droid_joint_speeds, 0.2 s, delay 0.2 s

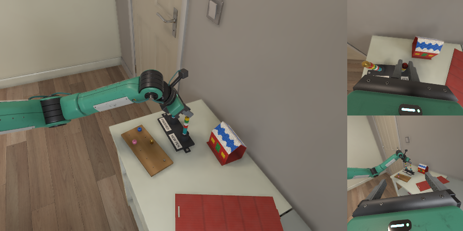R joints 30 20 0 143 -106 82 -3, 447 -105 382, 45 88 -16, 89 -45 4, 110. L joints 45 37 -23 87 -149 78 24, 776 417 163, 66 9 -74, 14 -99 0, 17. Torso joints 602. Base. Camera 557 -127 737, 20 67 -72, 97 -22 7

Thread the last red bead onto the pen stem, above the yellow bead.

[0.00, 0.00, 0.00, 0.00, 0.00, 0.00, 0.00, 0.00, -0.02, 0.00, 0.00, 0.00, -0.01, -0.02, 0.01, 1.00, 0.000, 0.000, 0.000, 0.00]
